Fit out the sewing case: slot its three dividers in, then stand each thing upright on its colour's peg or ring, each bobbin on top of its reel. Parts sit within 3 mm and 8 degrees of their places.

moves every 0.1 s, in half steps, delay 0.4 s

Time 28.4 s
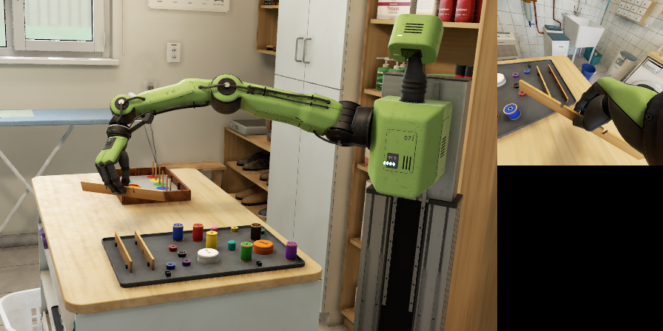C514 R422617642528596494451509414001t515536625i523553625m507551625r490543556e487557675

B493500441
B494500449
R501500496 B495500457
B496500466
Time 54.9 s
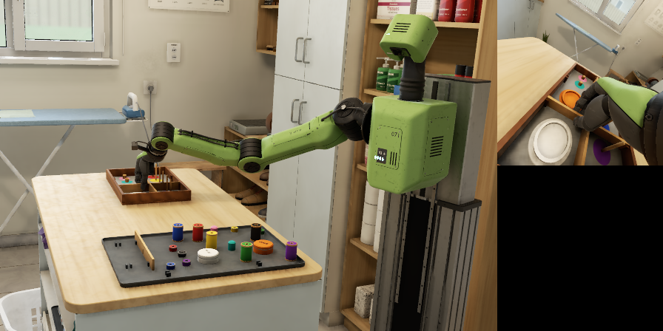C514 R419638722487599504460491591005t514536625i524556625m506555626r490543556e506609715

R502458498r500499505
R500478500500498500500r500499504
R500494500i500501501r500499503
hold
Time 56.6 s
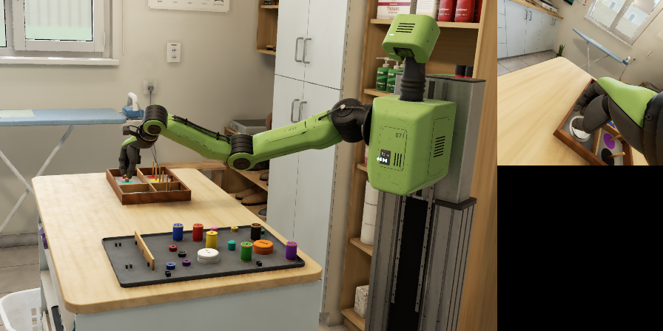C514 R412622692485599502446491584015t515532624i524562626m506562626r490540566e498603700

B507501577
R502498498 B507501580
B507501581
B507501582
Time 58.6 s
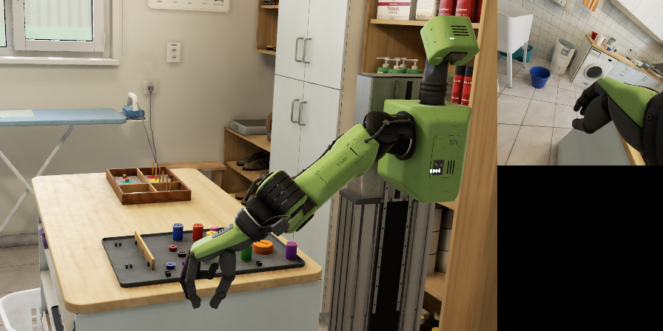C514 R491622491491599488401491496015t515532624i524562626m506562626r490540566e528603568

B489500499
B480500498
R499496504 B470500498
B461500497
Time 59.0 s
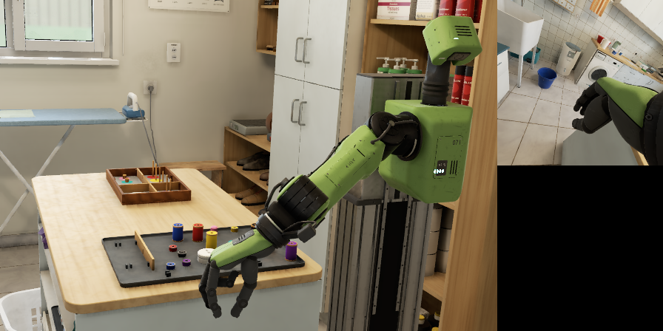C514 R498622485491599488401490492015t515532624i524562626m506562626r490540566e534603563

B453500496
B446500495
B440501494
B435501493
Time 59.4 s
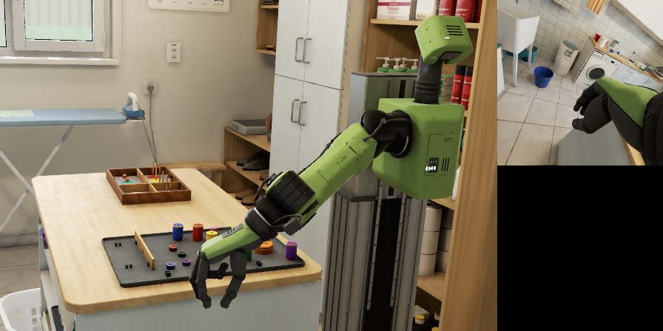C514 R493622495491599488401490493015t515532624i524562626m506562626r490540566e530603571

B432501493
B431500494
B432500493
B434501491
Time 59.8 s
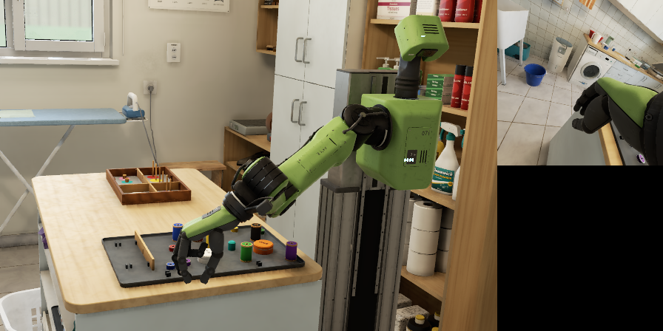C514 R481622520491599488401490495015t515532624i524562626m506562626r490540566e520603594

B437501490
B441501494
B447500496
B454500496
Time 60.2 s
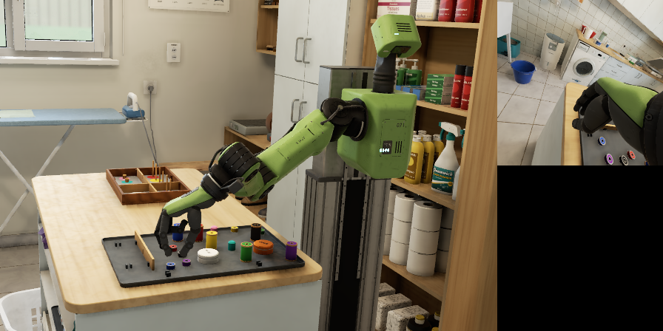C514 R468622551491599488400490497015t515532624i524562626m506562626r490540566e509603623

B463500495
B472500496
B482500497
B492500499
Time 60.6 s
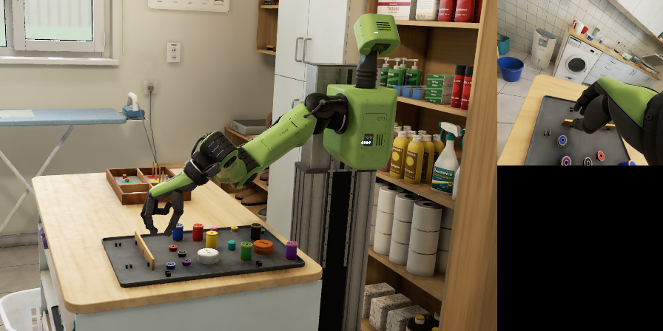C514 R456622578491599488400491499015t515532624i524562626m506562626r490540566e498603650

hold
hold
hold
hold
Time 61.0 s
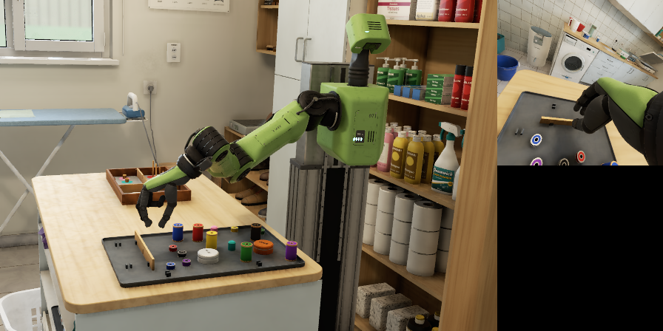C514 R452622589491599488400491500015t515532624i524562626m506562626r490540566e494603663

hold
hold
hold
R494500501504494501500t500497500i499502500m500502500
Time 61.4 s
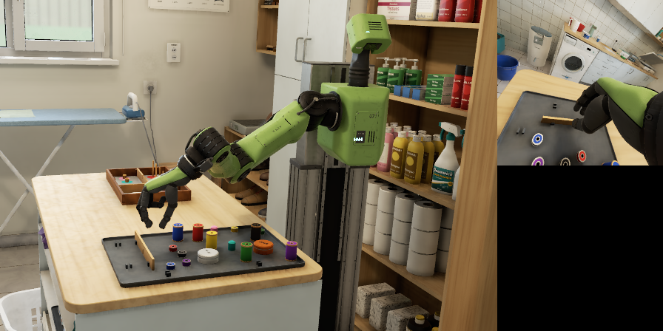C514 R452622589491599489400491500015t515532624i524562626m506562626r490540566e494603663

R489502502510488502500
R484504500518478502500
R482508498524468501500
R484512498528464502500
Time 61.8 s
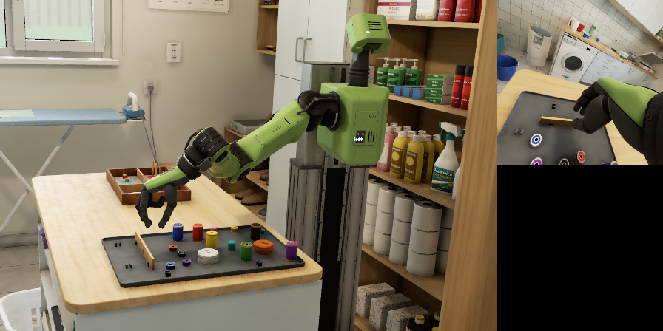C514 R452622589491599489400490500015t515532624i524562626m506562626r490540566e493603663

R486516499526464504500
R490516498520472502500
R496512499514482501500
R500506500
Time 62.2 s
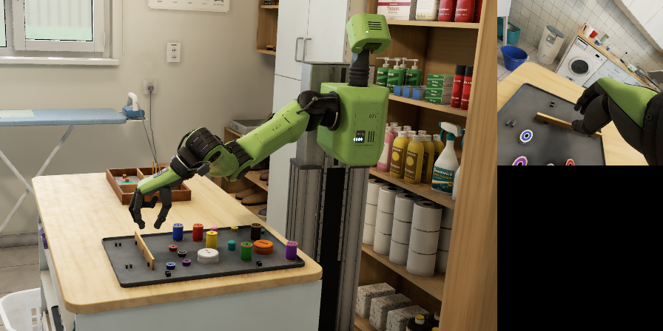C514 R448624589490599502403490480020t515529625i523564626m506564626r490540566e493602663

hold
R500500500500500500500
hold
hold
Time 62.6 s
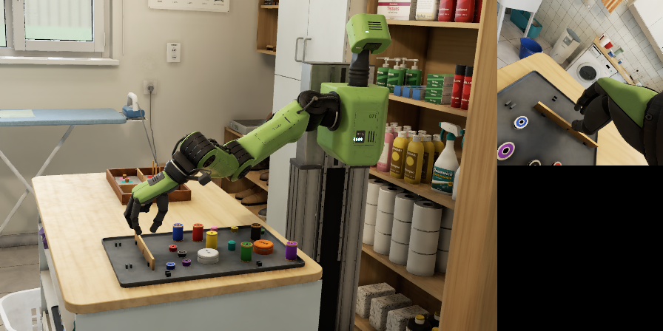C514 R446627590487598514408493461020t515529625i523564626m506564626r490540566e494601662

hold
R502514500
R502528500
R502542498502500500500
R500546498
R500542500
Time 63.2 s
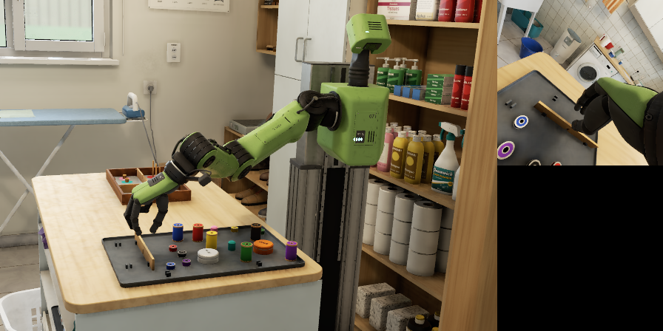C514 R446627589487598514408493461020t515529625i523564626m506564626r490540566e494601662

R502530500
R502514500
hold
hold
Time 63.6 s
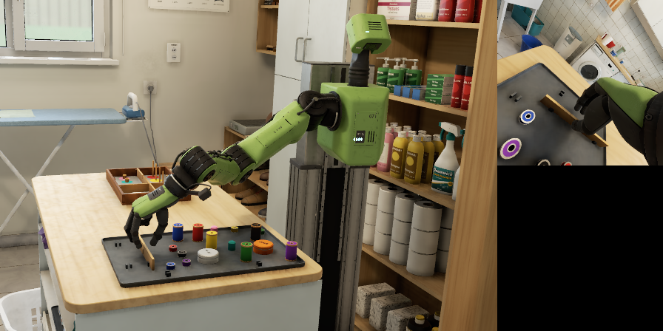C514 R446636589486598515408493461020t515529625i523564626m506564626r490540566e495604663

Rt500505500i500494500m500495500
Rt500506500m500494500
Rt500506500i500493500m500494500
Rt500505500i500493499m500494499
Rt500505500i500493500m500494500
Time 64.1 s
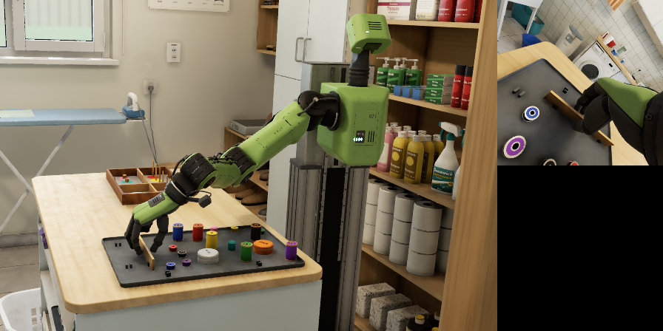C514 R446639589486598515408493461020t515529625i523564626m506564626r490540566e495606663

R500500500t500505500i500494500m500494500
Rt500501499i500498499m500499499
Rt501506498i499496498m500498498r500500499
Rt501510496i499495497m499497497r500500497
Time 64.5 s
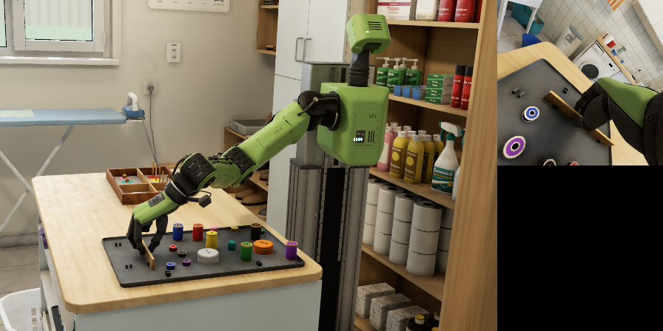C514 R446639589486598515408493461004t515536625i523555626m506556625r490540566e495606663

hold
Rr500500497
Ri498494498r500500497
Rr500500497
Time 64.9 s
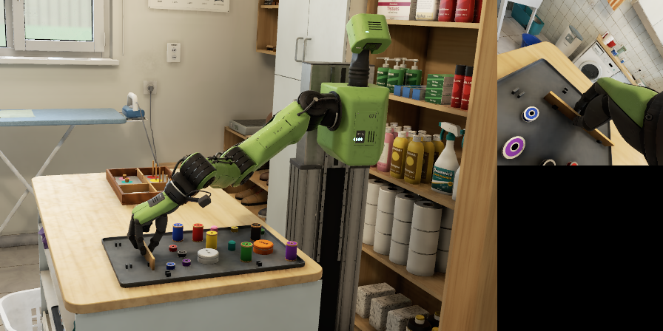C514 R446639589486598515408493461002t515537625i524554626m507554625r490540566e495605663

hold
Rr500500497
hold
R500494500
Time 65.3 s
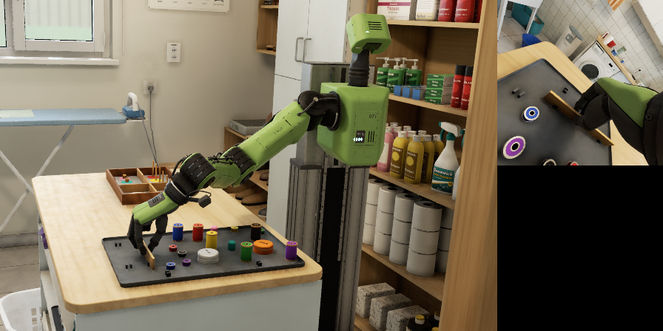C514 R446639589486598515408493461001t515538624i524554626m506554625r490540561e495606663

R500486500r500501498e500486500
R500474502e500474500
R502466502e500464500
R502458500r500501499e500458500
R502452500e500454498
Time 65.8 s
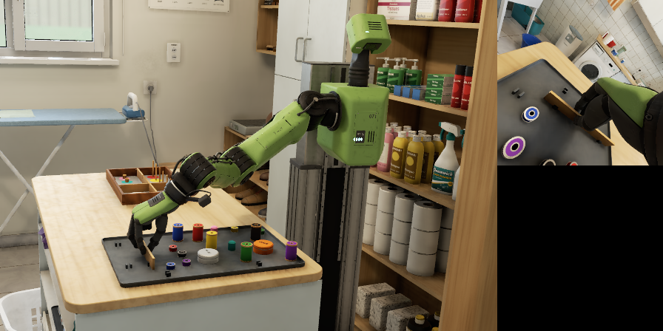C514 R446638589486598515408493461001t515538624i523553626m506554625r490540558e495605663

R500444500e498452498
R500448500r499502499e498454500
R500452500e500456500
R502460500e500460500
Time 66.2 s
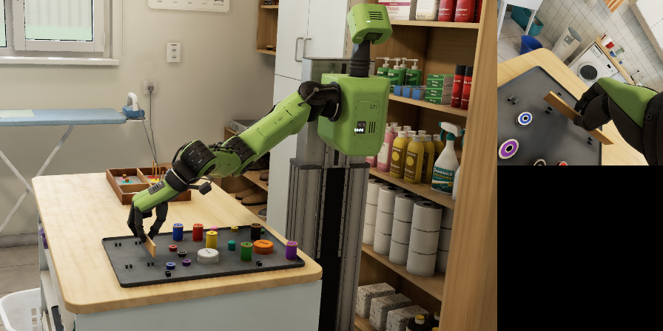C514 R446630589486598515408493461001t515538624i523553626m506554625r490541556e495598663

R500460500e500460500
R500462500e500460500
R500458500e500458500
R502456500e500458500
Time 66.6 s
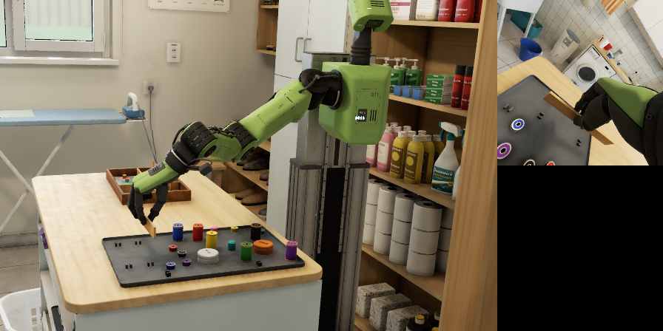C514 R446619589486598515408493461001t515538624i523553626m506554625r489543555e495588663

R502458500e500458500
R500458500e500458500
R500460502e500460500
R500458502e500460500
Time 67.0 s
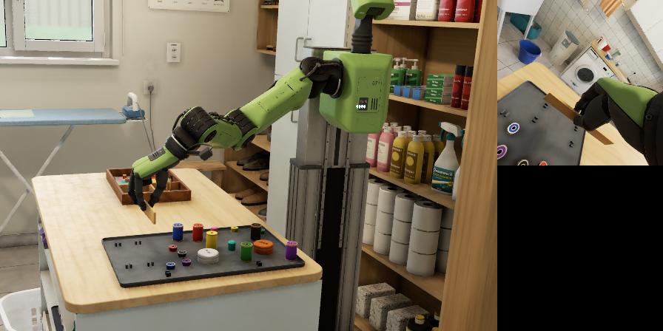C514 R446610589486598515408493461001t515538624i523553626m506554625r489544555e495579663

R502460500e500460500
R502458500e500458500
R502458500e500458500
R500458500e500458500
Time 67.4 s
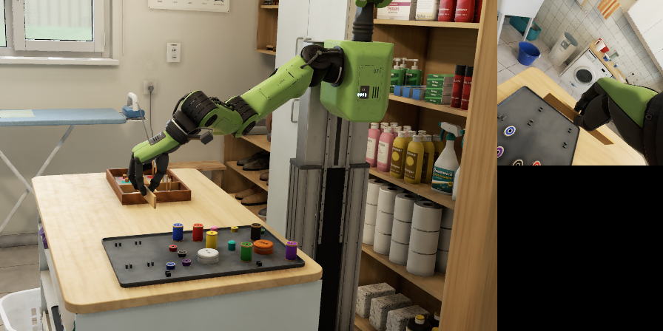C514 R446602589486598515408493461001t515538624i523553626m506554625r489544555e495570663

R500458500e500458500
R500458500e500458500
R500458500e500458500
R502460500e500460500
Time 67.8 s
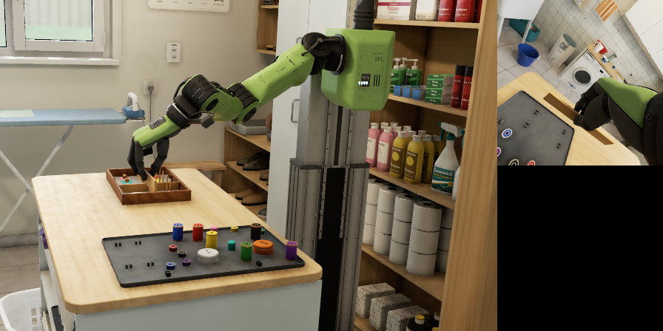C514 R446592589486598515408493461001t515538624i523553626m506554625r489544555e495561663

R502466500e502462500
R502476502e502468500
R500486502e500480500
hold
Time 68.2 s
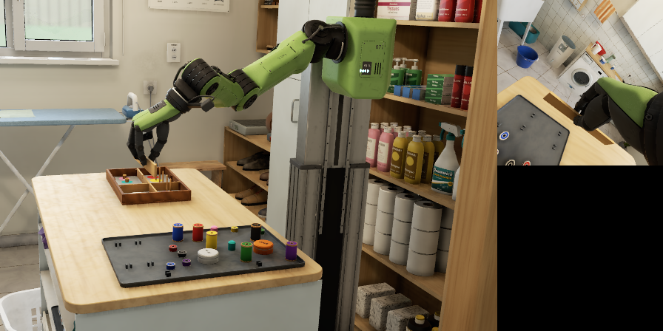C514 R446583589486598515408493461001t515538624i523553626m506554625r489544555e495552663

hold
hold
hold
hold
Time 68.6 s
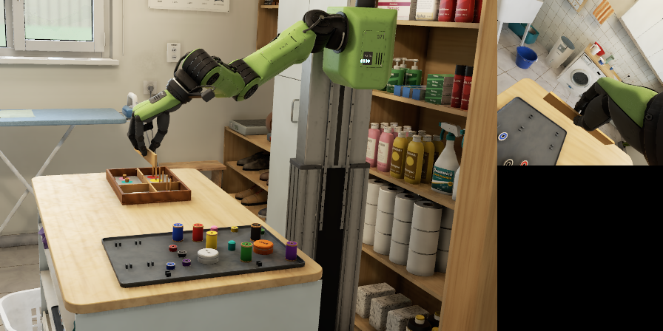C514 R446579590486598515408493461001t515538624i523553626m506554625r489544555e495546663

B500500497
B500500488
R500498500 B500500475
R497498503 B500500463
B500500452
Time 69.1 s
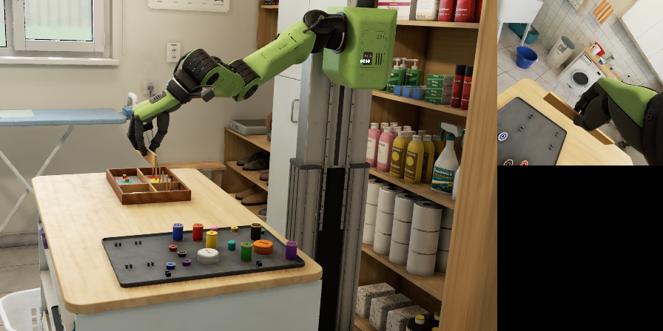C514 R446579589486598515408493461001t515538624i523553626m506554625r489544555e495546663

R497500503 B500500444
Ri499493497m500497499 B500500436
R500498502500500500500 B500500431
B500500426
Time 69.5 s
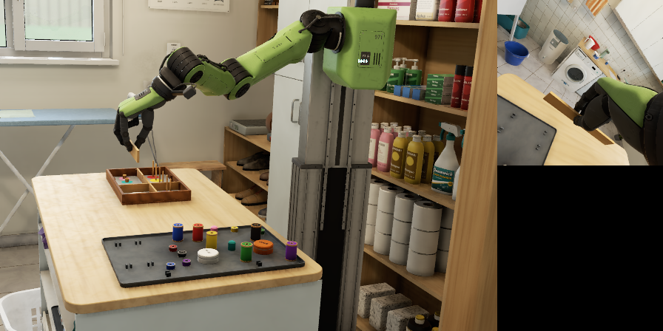C514 R433579601487598516405493469001t515538624i523553626m506554625r489544555e490546669

R500498502 B500500423
B500500421
B500500422
B500500425
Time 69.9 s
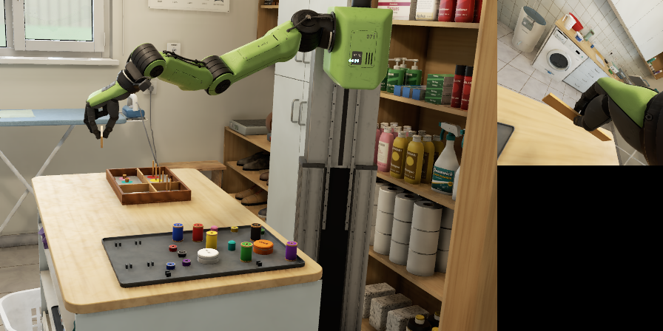C514 R407579634491598519401493488001t514538624i524552625m506555625r489544555e476545688

B500500430
B500500436
B500500443
R502498498 B500500452
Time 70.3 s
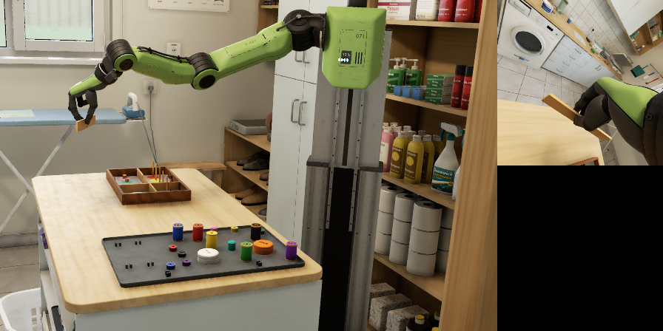C514 R385579679496598520401493512001t514538624i524552625m506555625r489544555e465545715

B500500463
R503500497 B500500475
R503500495 B500500486
hold
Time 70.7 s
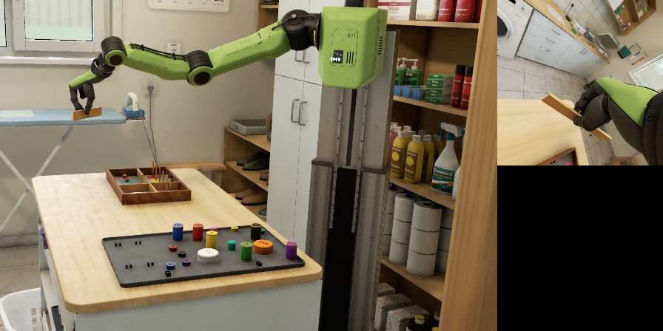C514 R375579718499598520405493530001t514538624i524552625m506555625r489544555e461545739

hold
hold
R500498500
R500498500
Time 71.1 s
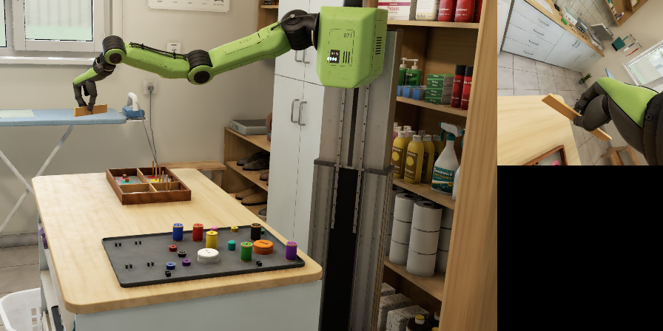C514 R374579731500598520407493536001t514538624i524552625m506555625r489544555e460545749

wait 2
R508504512500510500500
R515510526500520500500t503509498i498495498m500495498
R531528542500536498500
R548548552503548497500
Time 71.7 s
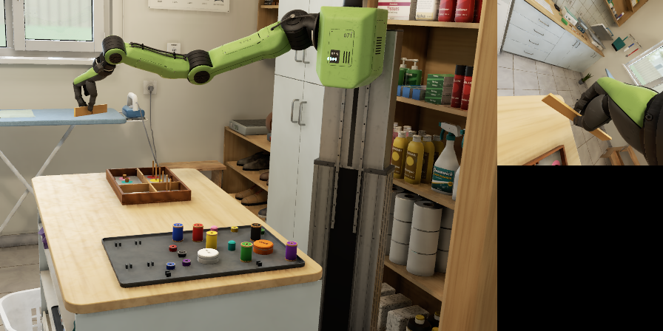C514 R374579731500598520407493536001t514538624i524552625m506555625r489544555e460545749

R563568549505554497500
R571582541507556497500
R576590527507550497500
R578592516507544497500
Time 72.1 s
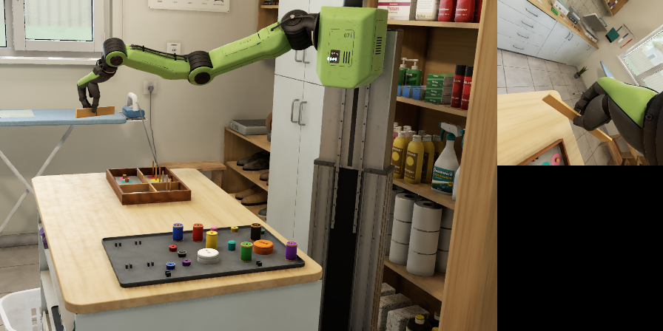C514 R377582736504598520413494550001t515537624i523552625m506554625r489544555e461547752

R581594506507540497500
R578590501507534497500
R562580500505524497500
R545570500502516498500
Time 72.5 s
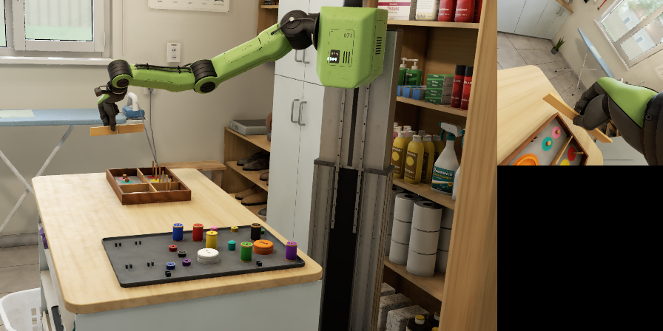C514 R392599745514597520439492579001t515537625i523553625m506554625r489544555e465554754

R523554499500508500500
R508540500496502499500
R500522500
hold
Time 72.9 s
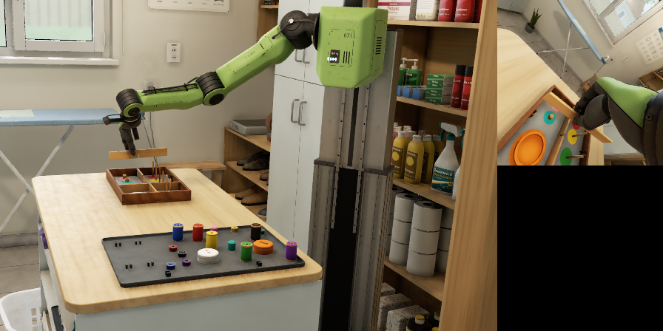C514 R408618746520596520460489591001t515537625i523553625m506554625r489544555e471564752

hold
hold
hold
hold
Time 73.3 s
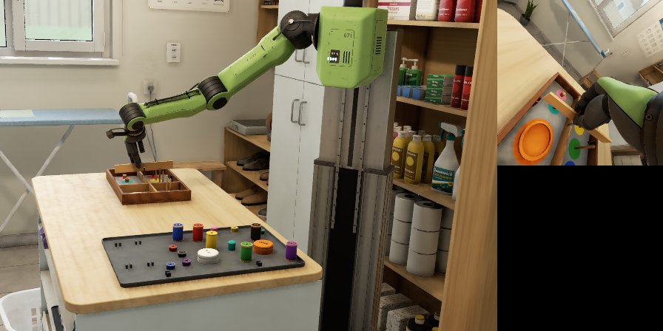C514 R411628746521596518464491593001t515537625i523553625m506554625r489544555e473566750

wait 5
R498504502497504495500
R496510501495508493500
R496508499495506493500
R498506498497502495500
R502506500
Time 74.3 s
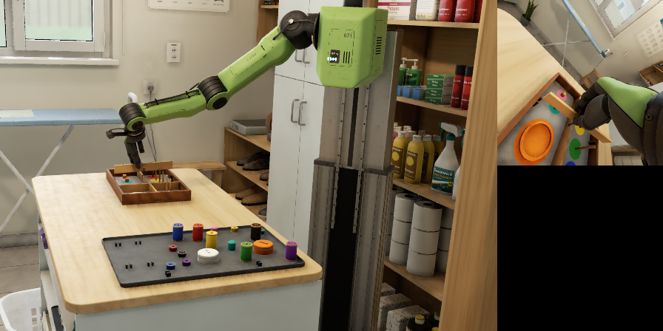C514 R411628746521596518463491593001t515537625i523553625m506554625r489544555e473566750

R502508500
R500508502498500500500t501510497i499495499m500497499
R500506500
R498504500
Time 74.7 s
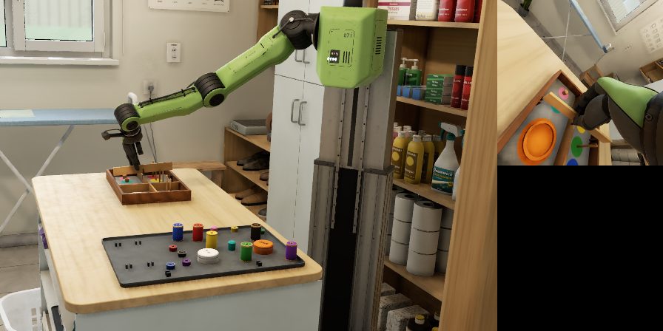C514 R410629745527595514467495594001t515537625i523553625m506554625r489544555e471563745

R496504499498500502500
R496510499
R500514500496500501500
R500514500
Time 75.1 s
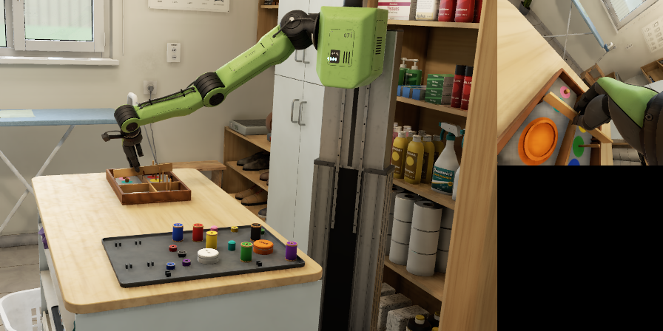C514 R410631746527595513467497594001t515538625i524553626m507554626r489544555e470563745

R498510498t502509497m499495497
hold
hold
hold
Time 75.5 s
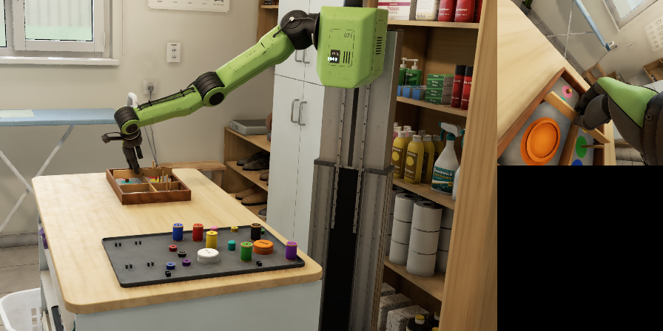C514 R410633746527596511467498594001t514538624i524553626m507555626r489544555e470562743

hold
hold
R498506500498500500500t504509497m500496498
R500512500
